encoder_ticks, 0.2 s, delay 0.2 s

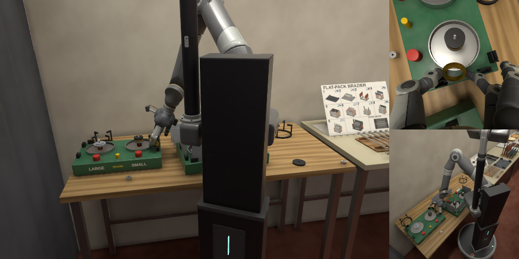R joints -43 40 20 128 -35 -9 87, 228 479 102, -8 44 -89, 98 18 1, 51, tips 0 -38 176, 30 108 169, 0 37 178, -30 110 169. Torso joints 907. Base. Camera -921 -193 656, 87 35 -36, 36 -93 -3
1553,2507,2277,3502,1646,1944,3033,51,0,-38,176,30,108,169,0,37,178,-30,110,169,907,0,0,2048

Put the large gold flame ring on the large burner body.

1599,2448,2357,3501,1624,2074,3029,37,0,-25,173,30,97,175,0,14,173,-30,108,170,907,0,0,2048
